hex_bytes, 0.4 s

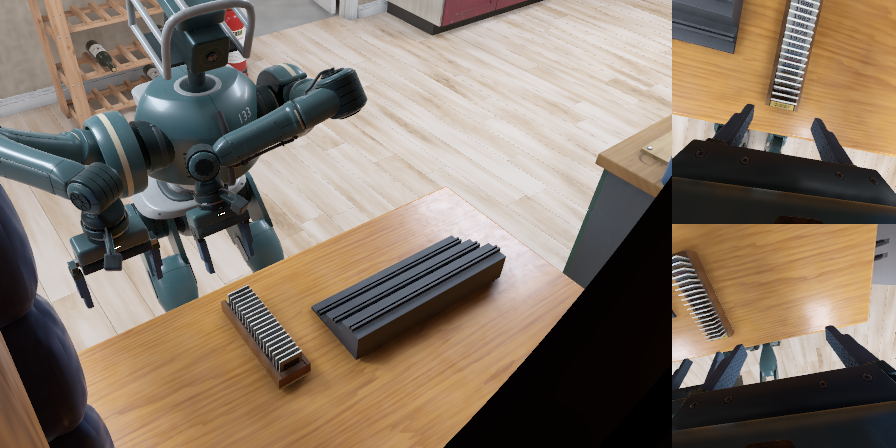R -336 767 703, 0 100 0, -82 0 -58, 110. L -186 870 878, 21 94 -28, -81 1 -58, 80. Base. Camera 1772, 2 66 75, 100 -3 0

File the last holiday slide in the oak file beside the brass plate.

8008008008008008000007AF7F864B80080080045B800800800
